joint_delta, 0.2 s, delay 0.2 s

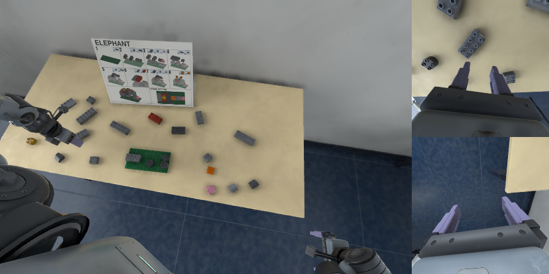R joints -15 5 7 122 20 -109 32, 329 -330 137, 0 0 -100, 84 54 0, 94. L joints 30 99 -105 90 -15 8 -82, 91 670 62, 0 0 -100, 23 -97 0, 46. Torso joints 516. Base. Camera 205 34 863, 29 22 -93, 60 -80 0

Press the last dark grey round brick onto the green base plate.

L447445449287599665468500 B500500500
